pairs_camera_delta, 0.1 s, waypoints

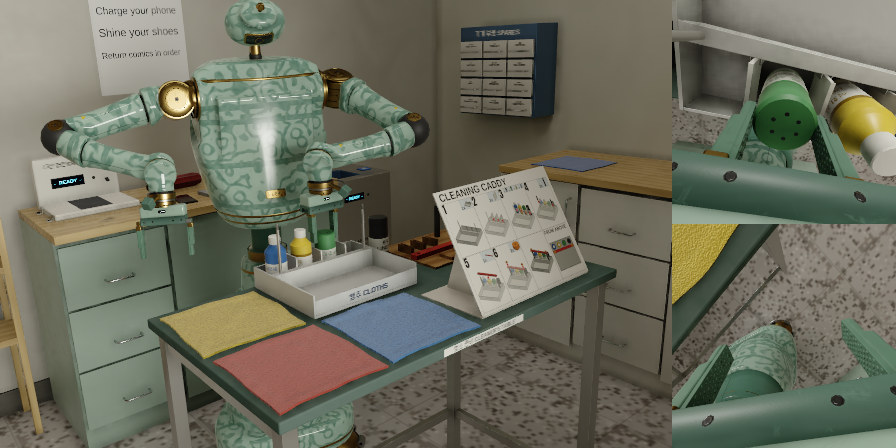R -431 72 1631, 7 99 11, -99 8 -7, 110. L -33 32 1723, 6 96 27, -80 21 -57, 55. Base. Camera 610, -5 -96 -27

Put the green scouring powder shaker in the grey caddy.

R: position x=+0 y=+0 z=+0 | L: position x=+0 y=+0 z=-1 rotation rx=-0.3 ry=+0.1 rz=+0.1 grip=+13 | base forward=+0 left=+0 turn_left=+0.0
